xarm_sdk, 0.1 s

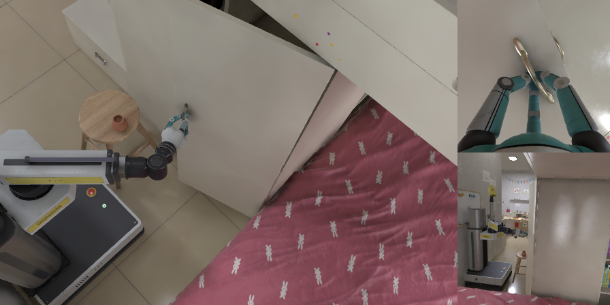R 595 -217 897, 90 38 -21, -3 53 85, 0, tips 0 -6 147, 6 3 147, -6 4 147. Camera 63 -782 2356, 34 22 -91, 69 -72 9
arm.set_servo_cartesian([594.7, -217.0, 896.5, 104.1, 29.3, 119.9])
arm.set_gripper_position(0)
arm.move_thumb(0.0, -5.5, 147.1)
arm.move_index(5.7, 3.5, 146.8)
arm.move_middle(-5.6, 3.8, 147.3)

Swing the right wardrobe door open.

arm.set_servo_cartesian([548.2, -240.2, 896.5, 104.1, 29.3, 123.4])
arm.set_gripper_position(38)
arm.move_thumb(0.0, 8.1, 139.6)
arm.move_index(-11.3, -6.5, 135.8)
arm.move_middle(12.4, -7.2, 135.3)
